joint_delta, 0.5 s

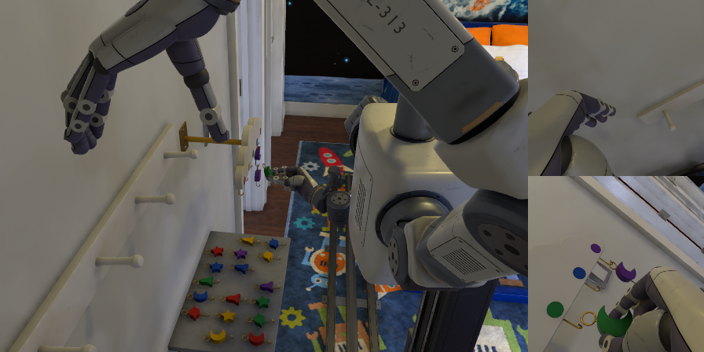R joints -56 20 0 138 93 61 14, 295 -393 393, 99 -13 4, -13 -99 0, 7, tips 15 32 125, 15 62 125, 7 45 63, -10 43 56, -22 42 51. L joints 0 136 43 73 125 -96 15, 414 369 921, 0 0 -100, -100 0 0, 96, tips 15 12 123, 21 -106 124, 4 -106 125, -13 -107 122, -28 -104 102. Torso joints 941. Base. Camera 310 763 1120, 1 -85 -53, -100 -1 0

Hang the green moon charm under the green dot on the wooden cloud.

R573509501487561494445493t501511496i502489497m500500500r500499500l500500500 L502499500501500499500500 B500500500
